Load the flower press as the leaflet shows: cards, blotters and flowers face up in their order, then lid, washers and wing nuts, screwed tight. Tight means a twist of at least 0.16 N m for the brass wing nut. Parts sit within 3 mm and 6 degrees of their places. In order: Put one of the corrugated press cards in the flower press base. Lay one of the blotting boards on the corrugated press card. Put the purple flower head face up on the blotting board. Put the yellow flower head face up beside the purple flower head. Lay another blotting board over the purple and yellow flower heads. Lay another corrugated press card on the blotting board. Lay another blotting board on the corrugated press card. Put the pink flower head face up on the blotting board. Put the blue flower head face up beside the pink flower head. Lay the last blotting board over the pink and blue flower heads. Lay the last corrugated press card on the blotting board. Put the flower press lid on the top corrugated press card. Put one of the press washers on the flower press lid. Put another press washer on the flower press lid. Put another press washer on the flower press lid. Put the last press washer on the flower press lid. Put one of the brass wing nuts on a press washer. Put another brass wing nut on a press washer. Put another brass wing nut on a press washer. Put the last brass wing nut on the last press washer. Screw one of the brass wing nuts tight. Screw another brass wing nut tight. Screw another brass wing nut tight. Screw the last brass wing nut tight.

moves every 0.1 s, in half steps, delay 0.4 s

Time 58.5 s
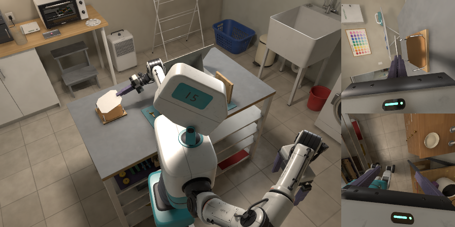C545 R602722376500600500521500402128e555669319 L406783580412531463526595516001e477709553

hold
L494522499
L490542497
L490550495
L492544497
L494538497
L496530496500500500540
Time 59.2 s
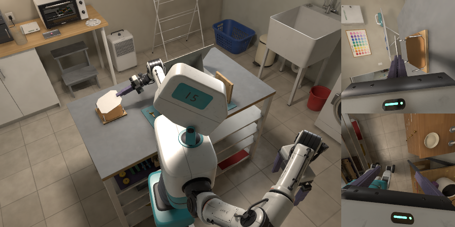C545 R602722376500600500521500402128e555669319 L405785580412531463526595516001e477710553

L496518498500500500540
L498506500500500500540
L498502500500500500540
L498500500500500500540
L500500500500502500540
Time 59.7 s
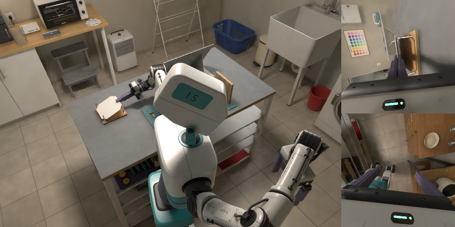C545 R602722376500600500521500402128e555669319 L403796578412531463526595516001e480720556

L500500500500502500526
L500500500500500500500
hold
hold
L513500507
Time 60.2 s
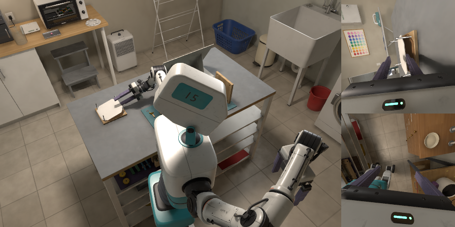C545 R602722376500600500521500402128e555669319 L403797578412530463526595516065e480721556

L525500514
L530500517
L527494516
L521474512504500498500
L517454507507498493493e471446487
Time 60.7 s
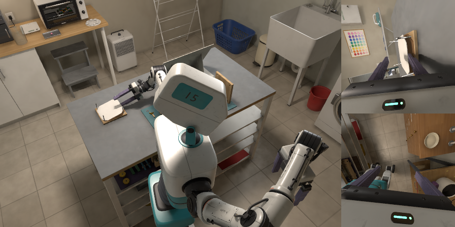C545 R602722376500600500521500402128e555669319 L403797579412530463526595516070e480721556

L538452495515496485500
L569462484522494478482
L599476479526490476500
L616492478528488471481
L622502477529488469500
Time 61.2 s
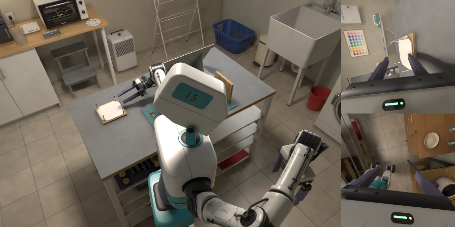C545 R602722376500600500521500402128e555669319 L410792583413533464528594519070e478716555

L624502475529486469500e467458463
L626502473527484467500
L626500475525484468500
L626500475525482468500
L628502475525482466500
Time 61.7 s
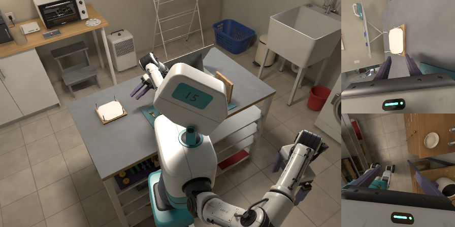C545 R602722376500600500521500402128e555669319 L436786578427561470547577543050e469695545

L628500477523482466500
L630498476521480464500e476502484
L630498476519480462500e477508488
L630498476519480462500e481508492
L626496477519478464500
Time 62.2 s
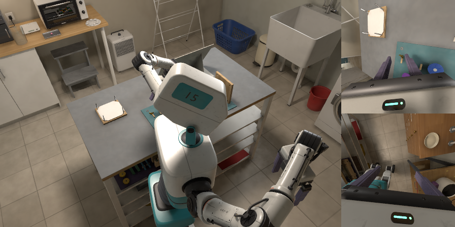C545 R602722376500600500521500402128e555669319 L470786571452586481558547567050e461688536

L615498480517480466500
L579510487511486471500
L541520492506490479500
L516516499
L504506500500498496500
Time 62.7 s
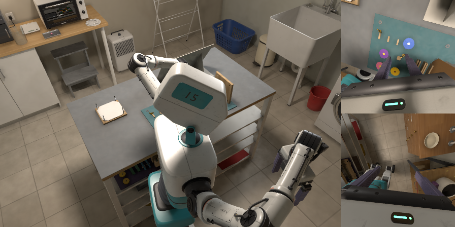C545 R602722376500600500521500402128e555669319 L505785566484599494554513583050e457688533

hold
hold
B500500501
B500500508
B500500521
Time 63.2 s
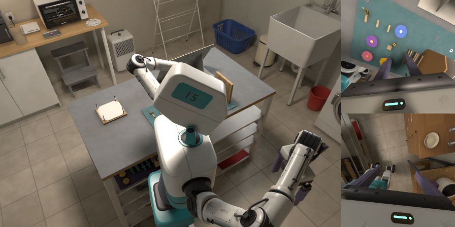C545 R602722376500600500521500402128e555669319 L516787564499600500548500588050e455689532

R500500502 B500500536
B500500548
L498500500 B500500559
L498500500 B500500567
R500500502 B500500571
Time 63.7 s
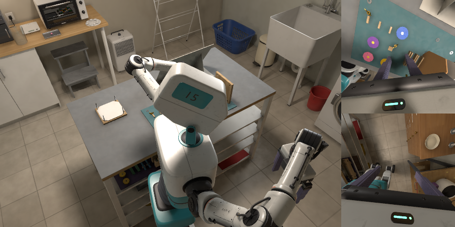C545 R604722379500600500523500403128e558669321 L512787564500600500546500589050e452689531

L498500500 B500500572
B500500570
B500500564
B500500556
L502500500 B500500545
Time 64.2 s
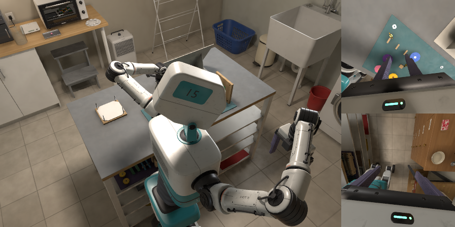C545 R610722404500600500545500411128e579669337 L479787563500600500524500597050e428689517

R500500498 B500500532
L502500500 B500500517
R502500496 L504500500
hold
L500500500
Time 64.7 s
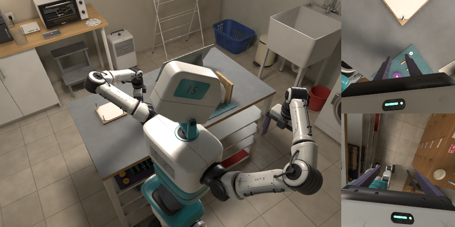C545 R611722429500600500564500423128e596669357 L446787554500600500502500600050e407689497

hold
hold
hold
hold
L504480500500498500500
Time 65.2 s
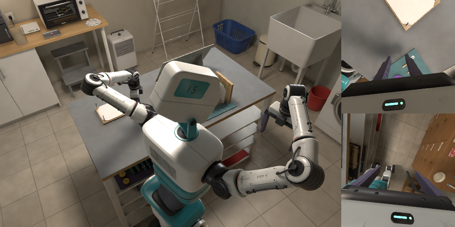C545 R611722432500600500566500425128e598669359 L443787552500600500499500600050e405689495

L514464499500494500522
L548478494500484500500
L581504487500476500500
L603520485500472500500
L611524484500470500500
L611526484500468500500
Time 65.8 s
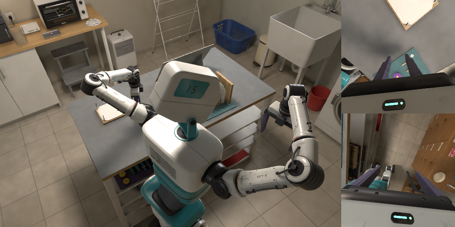C545 R610722432500600500566500425128e598669359 L445782552500600500495500600050e406688494

L607528485500470498500
L591538486500474498500
L569548490502478498500
L538548495502486498500
L512540499
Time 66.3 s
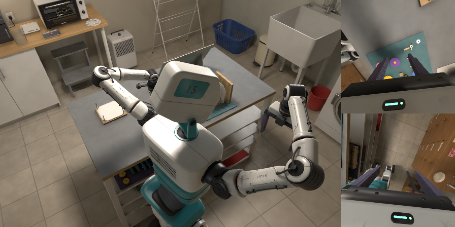C545 R611722432500600500566500425128e598669359 L474788548499600500468500595072e413691512

L500522500
L500508500
hold
hold
hold
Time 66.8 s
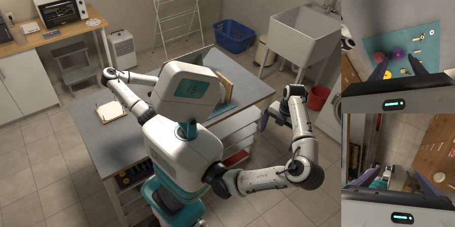C545 R610722432500600500566500425128e598669359 L486799546500600500456500590072e419704527

L502520500
L502538500
L502542502
L502534502
L502522500
L500512500500498500477
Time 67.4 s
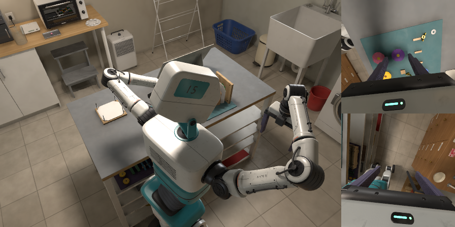C545 R610722432500600500566500425128e598669359 L486803546500600500456500590072e419706528

hold
hold
hold
L500496500
L500474500500498500500
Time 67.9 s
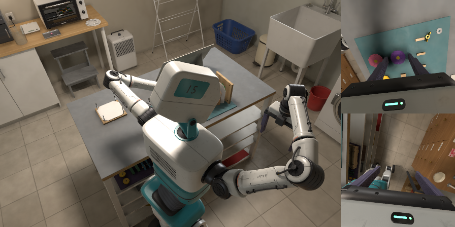C545 R610722432500600500566500425128e598669359 L486809546500600500455500589072e420711530

L500446500500490500497
L492424503500476500500
L480420504498462500500
L451446508498444500500e481438447
L423480515500428500500
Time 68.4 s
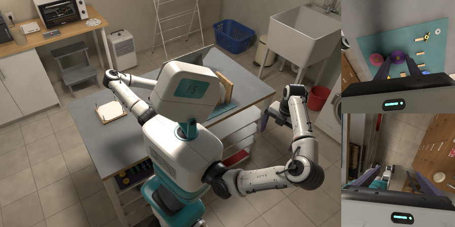C545 R610722432500600500566500425128e598669359 L486805547500600500454500589052e420709530

L405496518500416500500
L397498519498410502500
L393498521500408502500
L393500521500408502500
L395498519500408502500
